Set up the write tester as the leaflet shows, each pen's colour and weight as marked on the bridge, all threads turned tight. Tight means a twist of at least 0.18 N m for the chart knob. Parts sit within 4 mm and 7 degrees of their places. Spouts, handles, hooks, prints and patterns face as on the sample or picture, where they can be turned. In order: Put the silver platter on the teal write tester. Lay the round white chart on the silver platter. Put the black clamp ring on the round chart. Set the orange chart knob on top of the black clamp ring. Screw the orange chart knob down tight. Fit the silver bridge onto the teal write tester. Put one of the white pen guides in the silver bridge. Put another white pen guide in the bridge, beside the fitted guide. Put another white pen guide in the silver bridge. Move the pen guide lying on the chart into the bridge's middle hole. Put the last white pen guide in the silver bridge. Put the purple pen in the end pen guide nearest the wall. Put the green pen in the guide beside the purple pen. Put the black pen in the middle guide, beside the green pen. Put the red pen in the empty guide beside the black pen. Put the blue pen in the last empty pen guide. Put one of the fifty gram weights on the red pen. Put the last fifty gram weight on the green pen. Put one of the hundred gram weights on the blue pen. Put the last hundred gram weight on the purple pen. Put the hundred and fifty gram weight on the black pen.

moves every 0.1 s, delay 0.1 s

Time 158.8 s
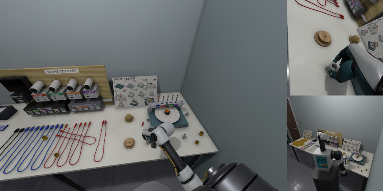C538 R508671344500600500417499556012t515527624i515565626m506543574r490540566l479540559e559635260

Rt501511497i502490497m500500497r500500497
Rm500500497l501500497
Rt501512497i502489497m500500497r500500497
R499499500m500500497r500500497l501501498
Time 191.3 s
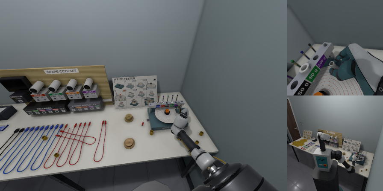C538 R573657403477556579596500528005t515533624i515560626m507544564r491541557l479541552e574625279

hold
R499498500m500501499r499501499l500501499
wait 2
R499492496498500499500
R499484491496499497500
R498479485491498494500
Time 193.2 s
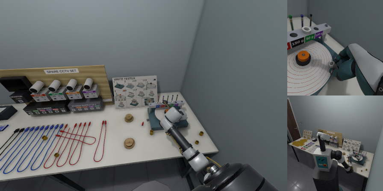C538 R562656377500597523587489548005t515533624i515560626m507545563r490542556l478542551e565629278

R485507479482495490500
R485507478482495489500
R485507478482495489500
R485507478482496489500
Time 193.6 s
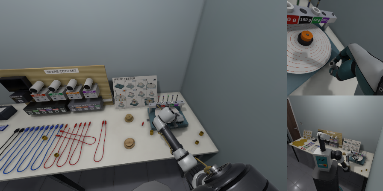C538 R557659368512599500582490556005t515533624i515560626m507545563r490542556l478542551e553632279

R485508479482496489500
R486512480482496489500
R487516482482496490500
R490521486482495490500
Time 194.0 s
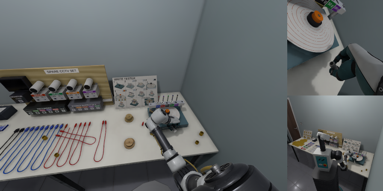C538 R553663359527594478577493563005t515533624i515560626m507545563r490542556l478542551e542634279

R492523490482495490500
R494524494484496490500
R496522497486497491500
R498518499490497494500
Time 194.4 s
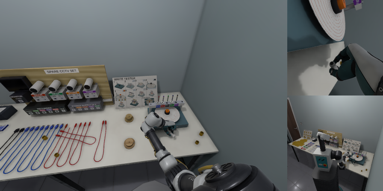C538 R551671355540582460573498568005t515533624i515560626m507545563r490542556l478542551e535633281

R499513499494498496500
R499507499497499498500
hold
hold
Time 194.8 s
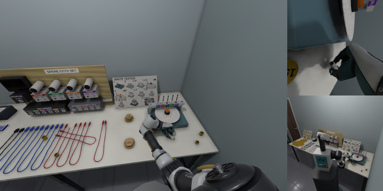C538 R551676355545576454571500570005t515533624i515560626m507545563r490542556l478542551e533632283

hold
R500504499t502511497r500501500
R500508499
R500509499
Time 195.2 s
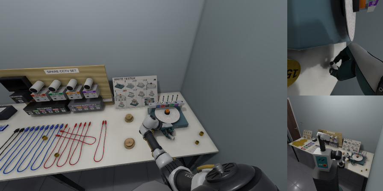C538 R551678355545576454572500570005t516533624i515560626m507545563r490543556l478542551e533632283

R499506500t501509497i501491497
Rt500503499i500497499
Rt500499500i500501500
Rt500497500i500503500
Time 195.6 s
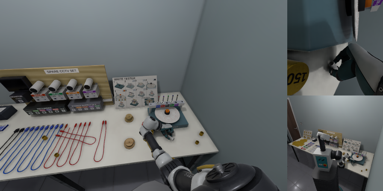C538 R551680355545576454571500570007t515531624i515562626m507545563r490543556l478542551e532632284

Rt500495500i500505500
Rt500491500i500509500m500498503r500498503l501498502
Rt500494500i500507500m500499504r500497504l501497503
Ri500503500m499500507r500498506l500498505
Rm499500506l500499504
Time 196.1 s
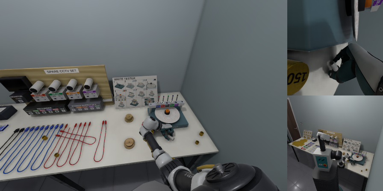C538 R551680355545576454571500570018t515524624i515570626m507544566r490540559l479539554e532632284

Rm499500506r500500503
Rm500500502r500500502l501500502
Rm500500502r500500502l501500502
Rm500500502r500500502
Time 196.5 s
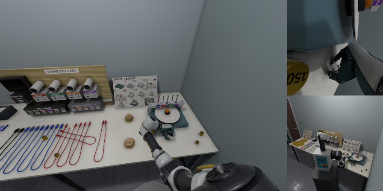C538 R551680355545576454571500570018t515524624i515570626m506544572r490540564l479539558e532632284

Ri499499499r500500502l500500502
R500496499t500498500i499502499
R500488498501500501500m500500501r500500501
R500480498503500502500i500502500
R500480498507500507500
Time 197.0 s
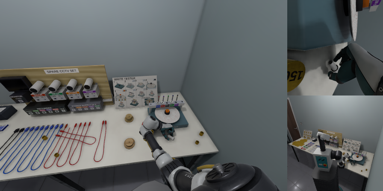C538 R551677355544578455571500570021t515522624i515571625m506544574r490540566l478539560e534632282

R501486498511500511500
R503491496514500514500
R503493496516500515500
R503493495516500515500
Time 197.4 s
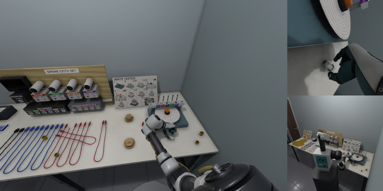C538 R551673355530590469571500570021t515522624i515571625m506544574r490540566l478539560e541635275

R503494495516501515500
R504495494516500515500
R505497494516500515500
R505498493515500515500
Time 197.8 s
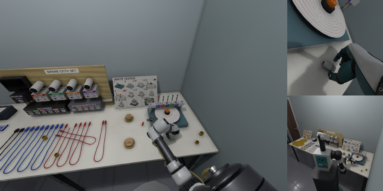C538 R552672354511599490572499570021t515522624i515571625m506544574r490540566l478539560e554635265

R505498494515500516500
R504498494515500516500
R504497494516500515500
R504498494516500515500
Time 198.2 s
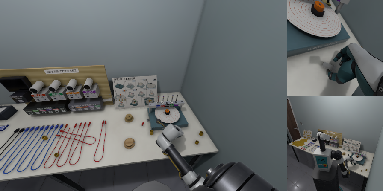C538 R553672352491599510572500570021t515522624i515571625m506544574r490540566l478539560e569632255

R504499494516500515500
R504499494515500516500
R504499494515500516500
R504499495516500515500
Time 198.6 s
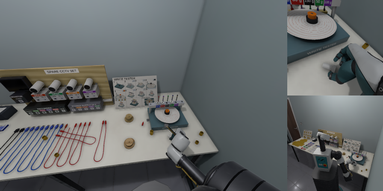C538 R554672351471591530572500570021t515522624i515571625m506544574r490540566l478539560e584623247

R504500495516501515500
R503500495515500514500
R503500496513500513500
R502500497510500510500
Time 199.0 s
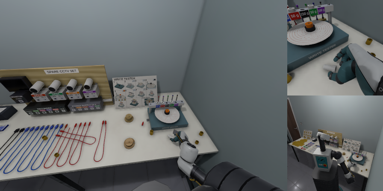C538 R555671350456577546572499569021t515522624i515571625m506544574r490540566l478539560e593616241

R500500498507500508500
hold
hold
hold
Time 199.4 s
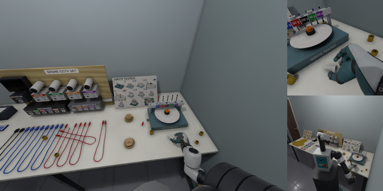C538 R555671349451571551572500569021t515522624i515571625m506544574r490540566l478539560e595614240

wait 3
R499499501
hold
hold
R501507504500498500500
R502516506500497500500
R502520505
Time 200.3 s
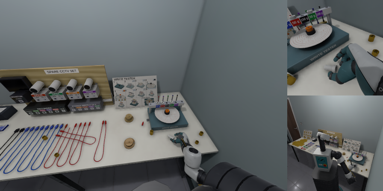C538 R556674351450571550571500571021t515522624i515571625m506544574r490540566l478539560e594615242

R500517502
R499510500
hold
hold
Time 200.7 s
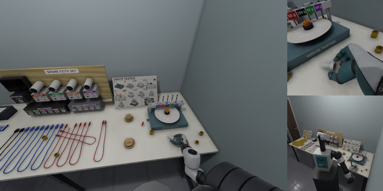C538 R556679351450571550570500571021t515522624i515571625m506544574r490540566l478539560e592617241

Rt500505500i500496500
hold
Rt500505500
Rt500504500i500496500
Rt500504500
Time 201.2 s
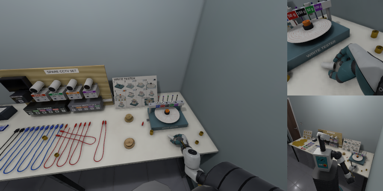C538 R556679351450571550570500571014t515527624i515568625m506544574r490540566l478539560e592617241

Rt500504500i500496500
Rt500501500i500499500
Rt500505499i501495499m500500498r500500499l501501499
Rt500509497i501490497m500500497r500500497l501500497
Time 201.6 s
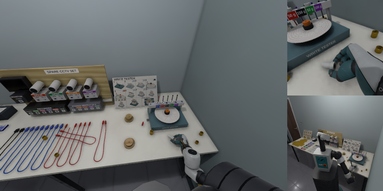C538 R556679351450571550570500571012t515528625i515567626m506544574r490540566l478539560e592617241

Rt501511497i502489497m500500497
Rt501511497i501489497m500500497r500500497l501500497
Rm500500497r500500497l501500497
Rm500500497
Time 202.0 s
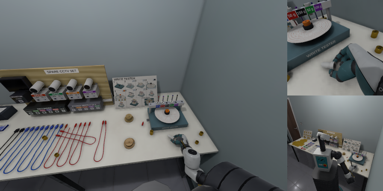C538 R556679351450571550570500571010t515530624i516565625m506544570r490540562l479539556e592617241

Rm500500497r500500497l500500498
Rm500500497r500501497l500500498
hold
R499493501m500500497r500501498l500501498
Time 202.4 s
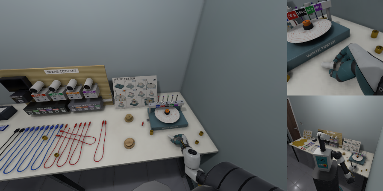C538 R556679351450571550570500571010t515530624i515565625m506544566r490540559l479539553e592617241

R499482501500499499500
R499471504498498495500
R497465509495495489500m500501498r499501499l500501499
R495464516493493484500
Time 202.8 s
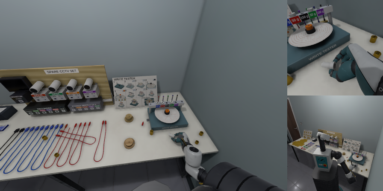C538 R556671352453575547568498573010t515530624i515565625m506544564r490541557l479540552e597612244

R494467522492492482500
R494469528492493481500r500501499l500501499
R494473531492493481500
R493474532492492481500
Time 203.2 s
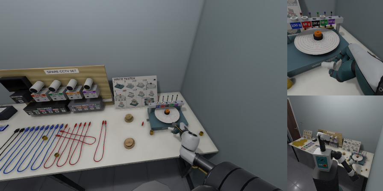C538 R555660361468588534559491580011t515530624i515565625m506545563r490542556l478542551e598612256

R494476532492492481500
R493476532492492481500
R494476532492492481500
R493476533492492481500
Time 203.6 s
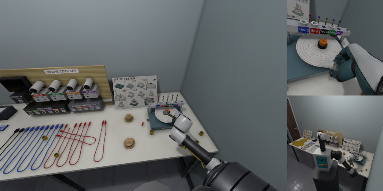C538 R554651373488597521548487587011t515530624i515565625m506545563r490542556l478542551e586620270

R493476533492492481500
R493477532492492481500
R494476532492492481500
R494477532492492481500
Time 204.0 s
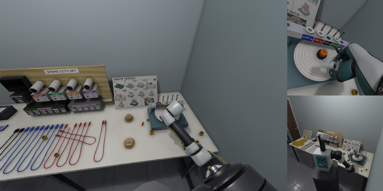C538 R553643385510599510535487593011t515530624i515565625m506545563r490542556l478542551e568625286

R494477532492492482500
R493477531493492482500
R494477530493492481500
R493477530493492481500
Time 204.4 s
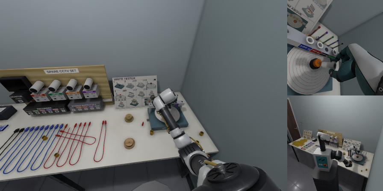C538 R552635397532595502522490597011t515530624i515565625m506545563r490542556l478542551e550621301

R494478531492492481500
R494483530493492482500
R495492528493493484500
R496500521495494487500
